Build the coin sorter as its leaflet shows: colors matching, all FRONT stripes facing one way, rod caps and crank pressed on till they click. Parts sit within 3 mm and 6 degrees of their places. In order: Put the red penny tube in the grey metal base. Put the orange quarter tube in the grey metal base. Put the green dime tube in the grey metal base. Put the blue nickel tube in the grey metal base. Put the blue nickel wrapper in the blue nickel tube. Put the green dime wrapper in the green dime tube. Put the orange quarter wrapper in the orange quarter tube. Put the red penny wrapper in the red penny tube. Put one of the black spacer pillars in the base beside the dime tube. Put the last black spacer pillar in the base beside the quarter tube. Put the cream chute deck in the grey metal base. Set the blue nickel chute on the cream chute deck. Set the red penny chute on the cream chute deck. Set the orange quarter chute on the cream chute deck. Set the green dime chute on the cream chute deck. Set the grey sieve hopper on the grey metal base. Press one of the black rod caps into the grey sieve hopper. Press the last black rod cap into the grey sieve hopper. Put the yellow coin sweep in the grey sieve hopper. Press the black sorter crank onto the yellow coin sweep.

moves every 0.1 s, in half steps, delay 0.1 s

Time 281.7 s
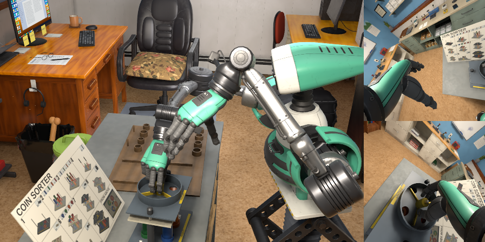C526 R487693528496600500474499403036t514521625i524571626m506572625r490540562l479540555e517648633 L507620467500600500593500537096t515512623i521394624m504394625r487393622l472396602e581630440

R501472502r500500502
R503450510r500500502l500499503
R503438526r500500502
R507454562499498498500r500500502
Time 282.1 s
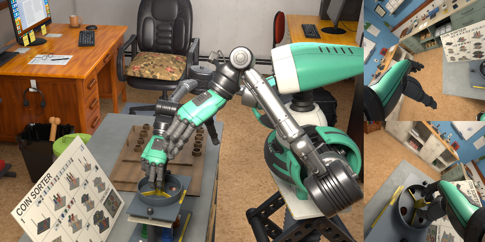C526 R487687529496600500474499403036t514521625i524572626m506572625r490540564l479539558e517647633 L507621467500600500593500537096t515512623i521394624m504394625r487393622l472396602e581630440

R511480595l500501501e530500581
R512504612
R513512616502498499500
R513518616
